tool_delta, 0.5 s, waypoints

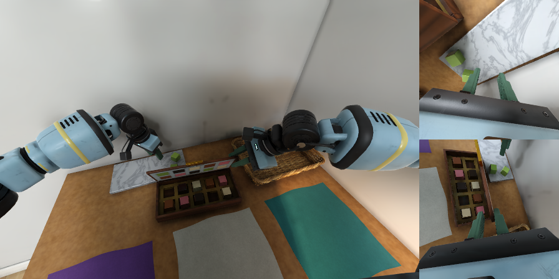R 79 377 312, -58 78 24, -19 -42 89, 22. L -217 459 406, 11 98 20, -88 0 48, 40. Base. Head -6 43. Camera 526, 0 68 73, 100 0 0

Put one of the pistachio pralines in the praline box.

R500500500 L455452521500500500500 B500500500 E499500
